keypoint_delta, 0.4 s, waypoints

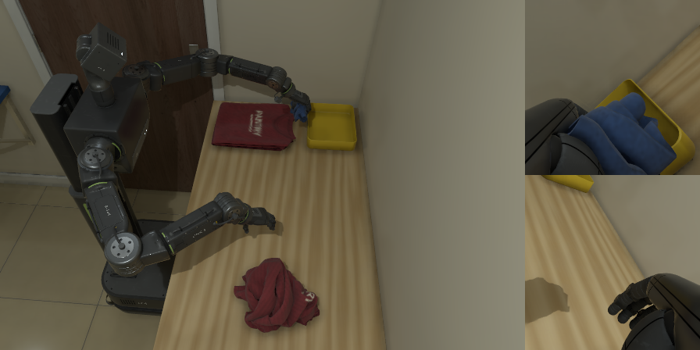R -10 1102 728, 1 100 0, 90 0 43, 61, tips 13 2 104, 18 76 105, 4 76 105, -11 77 102, -23 78 91. L 171 1127 1305, 9 100 -1, -99 9 8, 16, tips 12 -20 105, 18 -49 105, 4 -48 105, -11 -44 103, -24 -45 92. Base. Camera 1265, 0 76 65, 100 -1 0

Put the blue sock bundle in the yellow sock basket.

R501500500503500502494500500t500500500i500500500r500499500l500500501 L500500500515499499485502502t501496499i500501500m500501500r500502500l500499500 B517503500
